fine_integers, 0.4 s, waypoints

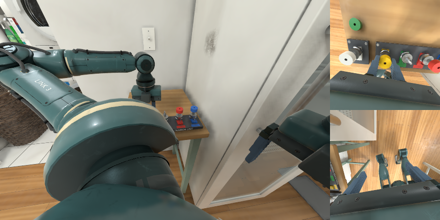R 283 56 167, 0 0 -100, 0 -100 0, 110. L 169 464 80, 0 0 -100, 91 -42 0, 31. Base. Head 65 36. Camera 67 79 378, 34 73 -59, 90 -43 0
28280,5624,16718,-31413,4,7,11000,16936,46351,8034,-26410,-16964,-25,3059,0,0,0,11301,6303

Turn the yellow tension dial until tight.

28274,5630,16715,-31416,2,5,11000,16933,46352,8034,-31203,-3488,-40,2326,-17,8,0,11291,6301
